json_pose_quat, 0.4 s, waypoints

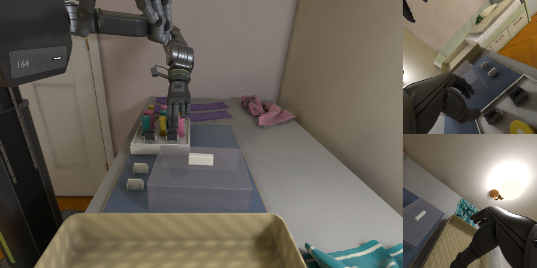R 502 -297 1135, 0 0 -100, 100 0 0, 81, tips 13 -10 103, 18 89 104, 3 90 105, -11 90 102, -24 88 86. L 488 6 891, 3 -6 -100, -17 98 -6, 27, tips 12 -19 104, 20 -59 105, 6 -59 105, -8 -34 53, -19 -34 48. Base. Camera 630 -569 1143, -10 90 -43, 99 13 5
{"right": {"position": [0.502, -0.297, 1.135], "rotation": [0.001, -0.707, -0.707, 0.000], "gripper": 0.081, "thumb": [0.013, -0.010, 0.103], "index": [0.018, 0.089, 0.104], "middle": [0.003, 0.090, 0.105], "ring": [-0.011, 0.090, 0.102], "little": [-0.024, 0.088, 0.086]}, "left": {"position": [0.488, 0.006, 0.891], "rotation": [0.012, -0.086, 0.996, -0.030], "gripper": 0.027, "thumb": [0.012, -0.019, 0.104], "index": [0.020, -0.059, 0.105], "middle": [0.006, -0.059, 0.105], "ring": [-0.008, -0.034, 0.053], "little": [-0.019, -0.034, 0.048]}, "base": [0.000, 0.000, 0.000]}

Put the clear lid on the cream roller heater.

{"right": {"position": [0.502, -0.299, 1.134]}, "left": {"position": [0.579, -0.134, 0.910], "rotation": [0.002, -0.062, 0.998, -0.019], "thumb": [0.012, -0.020, 0.104], "middle": [0.005, -0.059, 0.105], "ring": [-0.008, -0.034, 0.055], "little": [-0.017, -0.033, 0.050]}}
